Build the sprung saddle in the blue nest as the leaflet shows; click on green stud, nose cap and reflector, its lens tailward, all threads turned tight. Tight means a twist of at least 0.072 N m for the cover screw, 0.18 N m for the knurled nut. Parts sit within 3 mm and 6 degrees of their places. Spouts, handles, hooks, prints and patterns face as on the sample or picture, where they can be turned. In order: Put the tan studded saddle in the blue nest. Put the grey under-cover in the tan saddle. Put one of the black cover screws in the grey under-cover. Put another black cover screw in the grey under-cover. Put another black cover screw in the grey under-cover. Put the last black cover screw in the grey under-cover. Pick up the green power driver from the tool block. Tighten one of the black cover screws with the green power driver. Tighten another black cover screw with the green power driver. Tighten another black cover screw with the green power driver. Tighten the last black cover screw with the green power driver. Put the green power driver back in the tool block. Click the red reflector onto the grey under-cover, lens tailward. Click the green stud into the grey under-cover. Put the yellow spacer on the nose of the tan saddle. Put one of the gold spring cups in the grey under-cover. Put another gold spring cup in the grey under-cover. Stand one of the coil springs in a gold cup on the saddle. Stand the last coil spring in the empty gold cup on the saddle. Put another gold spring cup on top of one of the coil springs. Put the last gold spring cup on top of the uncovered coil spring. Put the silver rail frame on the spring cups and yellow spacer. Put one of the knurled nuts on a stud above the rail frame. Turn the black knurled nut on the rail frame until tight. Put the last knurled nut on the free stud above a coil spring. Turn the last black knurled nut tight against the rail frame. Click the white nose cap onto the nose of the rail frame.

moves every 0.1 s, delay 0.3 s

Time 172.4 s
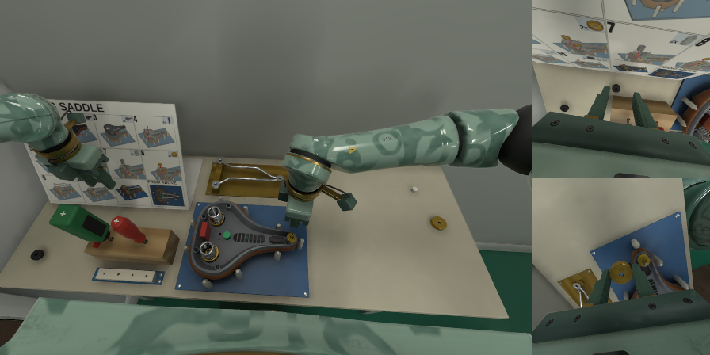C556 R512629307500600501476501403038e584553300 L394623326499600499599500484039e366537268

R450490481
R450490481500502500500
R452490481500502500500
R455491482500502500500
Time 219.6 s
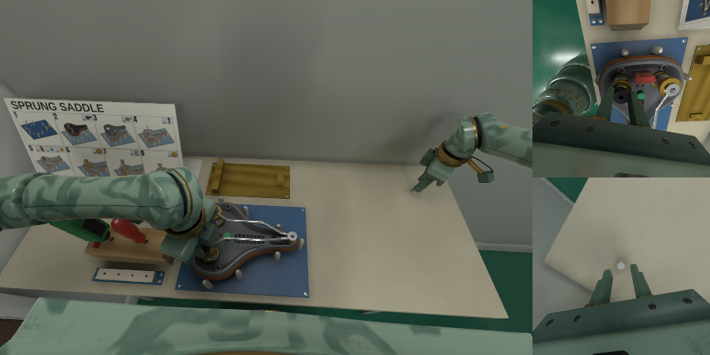C556 R612648341500600500438500422032e615557277 L463626289499600500544501590025e392574287

R500499499 L500499499500556500500
L500499499500556499500e500504496
L500499499500556499500
L499499499500555499500
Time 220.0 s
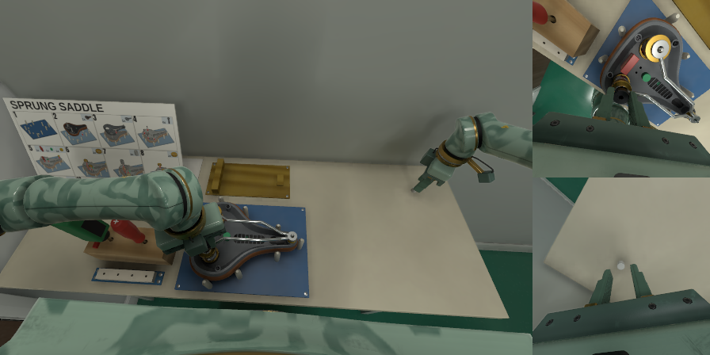C556 R612648341500600500438500422032e615557277 L463626289499600500596501527025e392575286

L499499499500555499500
L499499499501556499500e500504495
L499499499501556500500
L499499499500556500500
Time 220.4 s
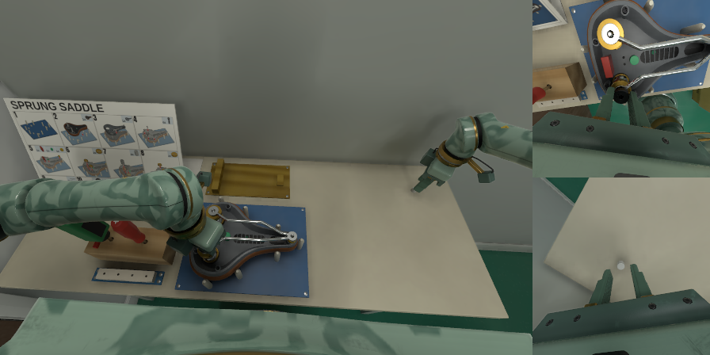C556 R612648341500600500438500422032e615557277 L463626289499600499585501447025e392577285

L499499499500556500500e501504497
L499499499500556500500
L499499500500555500500
L499499500500552500510e500505496
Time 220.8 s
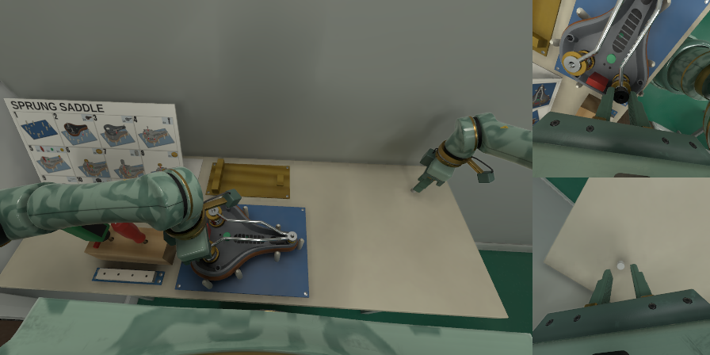C556 R612648341500600500438500422032e615557277 L463626289499600500516500401025e392579284

L499499500500532500509
L499499499500508500500
L500500500500479500500
L500500500500455500500
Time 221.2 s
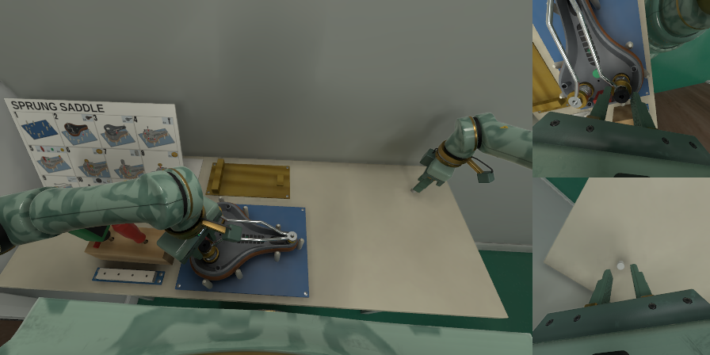C556 R612648341500600500438500422032e615557278 L463626289499600499443499418035e393581282

L500500500500445501500
L500499499500444501500e500497503
L500499499500445500500
L500500499500445500500
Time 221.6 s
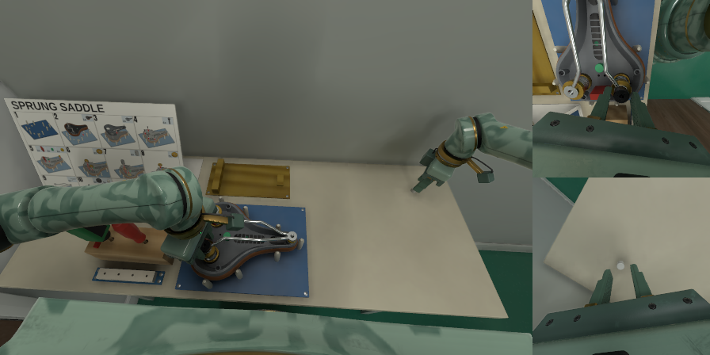C556 R612648341500600500438500422032e615557278 L463626289499600500480499402034e392580282

L500500500500444500500
L500499500500444501500
L500499499499444501500e500498503
L500500500500445500500
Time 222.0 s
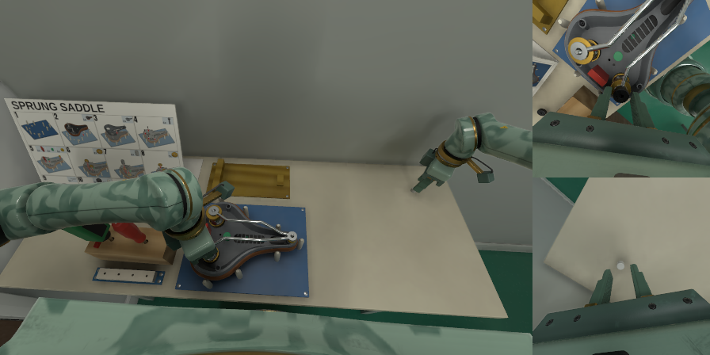C556 R612648341500600500438500422032e615557278 L463626289499600500559500419034e392578284

L500500500500444500500
L500499500500444500500
L500500499499444501500e500498502
L500500499499445501500
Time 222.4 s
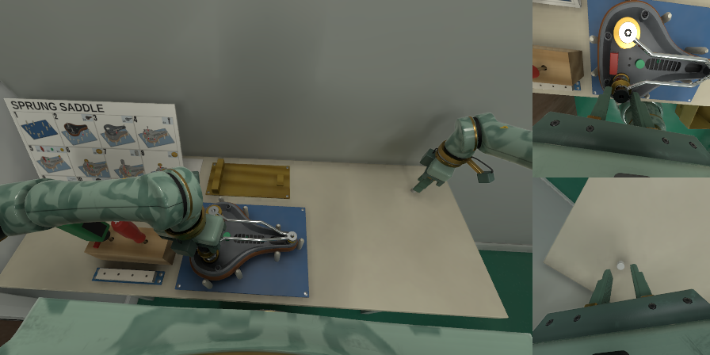C556 R612648341500600500438500422032e615557278 L463626289499600500599501490034e392577285

L500499500500444501500
L499499500500445501500
L500500499500444500500e499499501
L500500500500444500500
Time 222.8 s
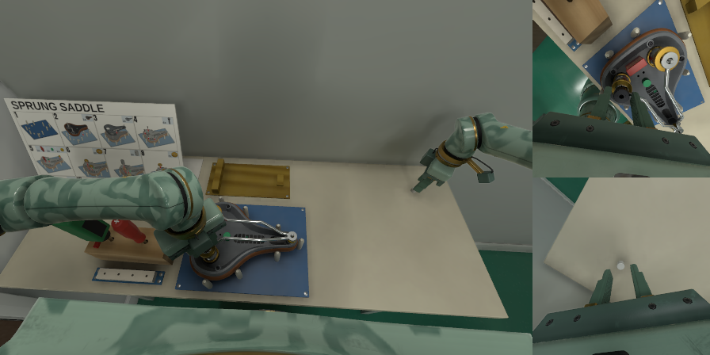C556 R612648341500600500438500422032e615557278 L463626289499600499574501567034e392575286

L500500500500445500500
L500499500500445501500
L500499499499444501500e500498501
L500499499499444500500
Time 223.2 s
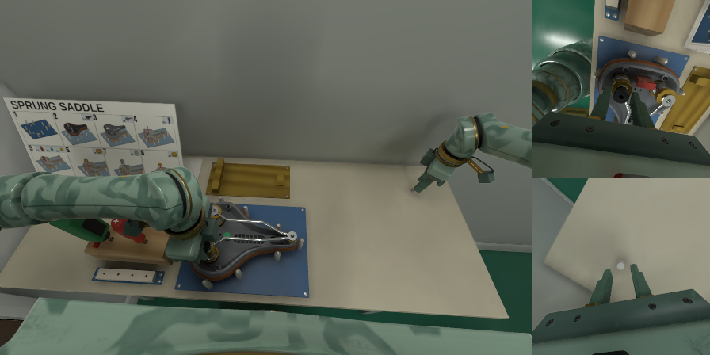C556 R612648341500600500438500422032e615557277 L463626289499600500500500600034e392574287

L500500499500444500500
L500500500500444500500
L500500500500444500500
L500500499500445501500e500500501
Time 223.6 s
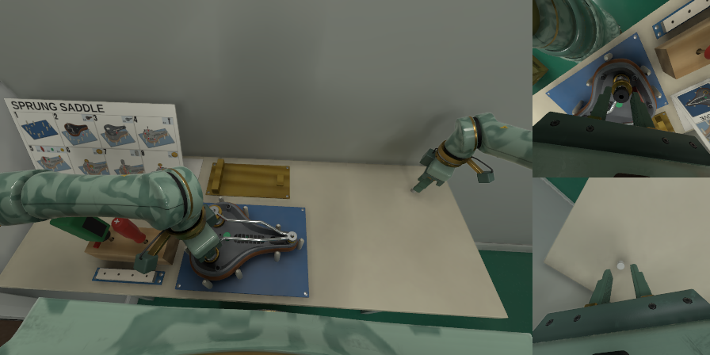C556 R612648341500600500438500422032e615557278 L463626289499600500425500567034e392573288

L500499499499444501500
L500499500499448500500
L500500500500468500500
L499500499500488500500
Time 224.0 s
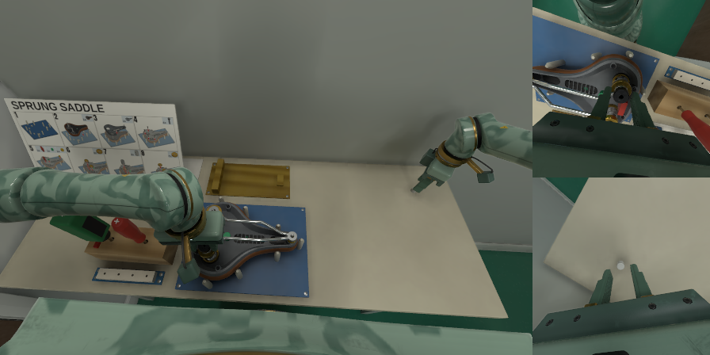C556 R612648341500600500438500422032e615557278 L463626289499600500401499489034e392572289

hold
L500499500500500500484
hold
hold
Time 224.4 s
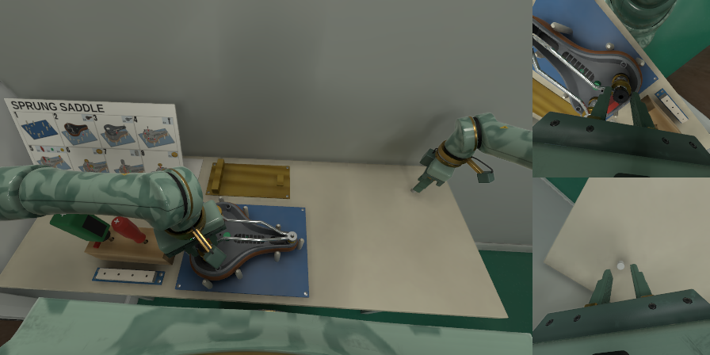C556 R612648341500600500438500422032e615557278 L463626289499600499413499451034e392571289

L500500499
hold
hold
hold
hold
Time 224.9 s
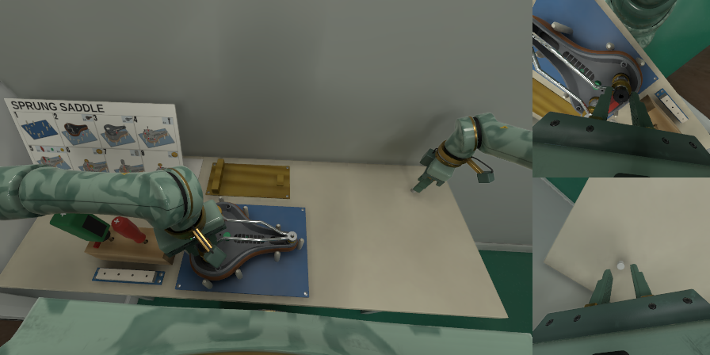C556 R612648341500600500438500422032e615557278 L463626289499600499413499451025e392571289

L500500499500524500490
L500500499500547499500e500505497
L500500499500555499500
L500500499501555499500
L500500499501556499500
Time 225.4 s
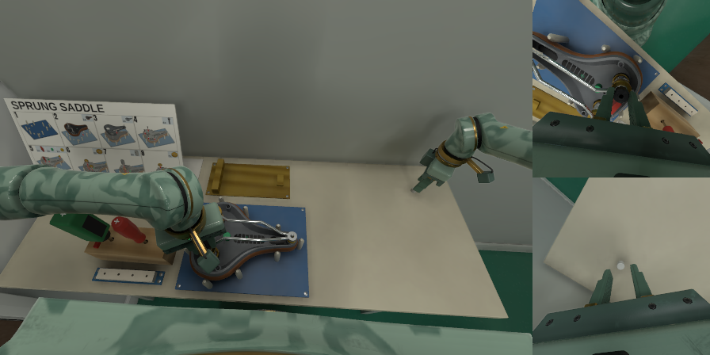C556 R612648341500600500438500422032e615557277 L463626289499600499403499474025e392571289

L500500499500556500500
L500500499500555500500e500504497
L500500499500556500500
L499500499500556500500
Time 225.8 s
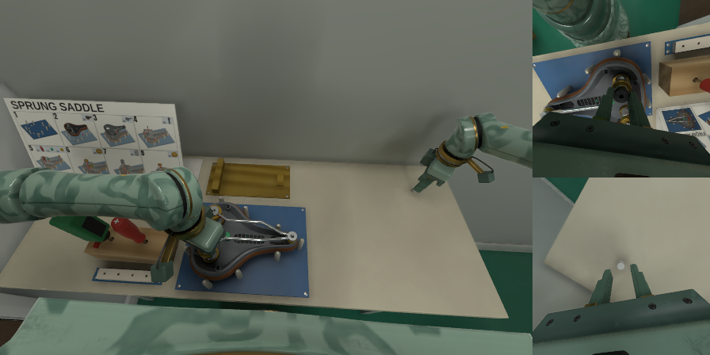C556 R612648341500600500438500422032e615557277 L463626289499600500416499554025e392572288

L499500499500556499500
L499500499500556499500e500505496
L499500499501556500500
L500500499501556500500
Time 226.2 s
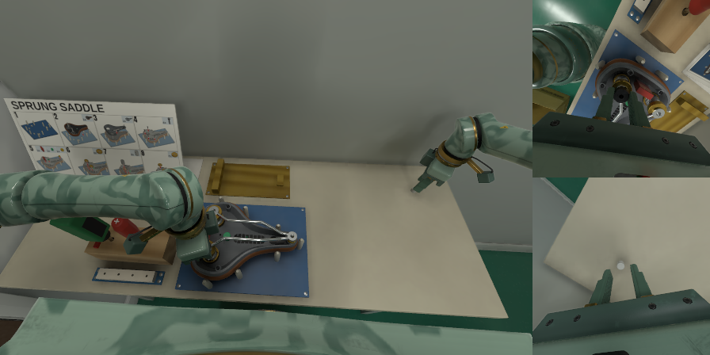C556 R612648341500600500438500422032e614557278 L463626289499600500483500599025e392573288

L500500500501557499500
L500499500500557499500e500504496
L499499500500556499500
L499499500501555499500
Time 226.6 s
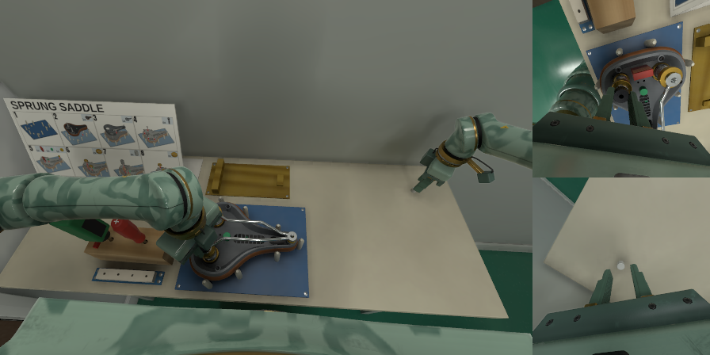C556 R612648341500600500438500422032e615557277 L463626289499600500562501579025e392574287

L500499500501555499500
L500499500501556499500e501505497
L500499500501557499500
L500499500501556499500
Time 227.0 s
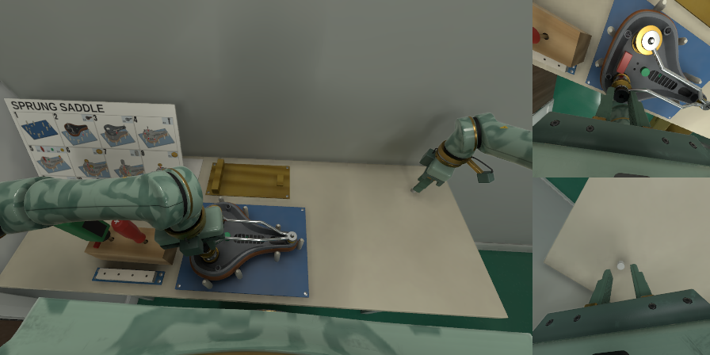C556 R612648341500600500438500422032e614557278 L463626289499600499600501507025e392576285

L500499500500555499500
L500499500500556500500e500505497
L500499500501556499500
L500499500501556499500
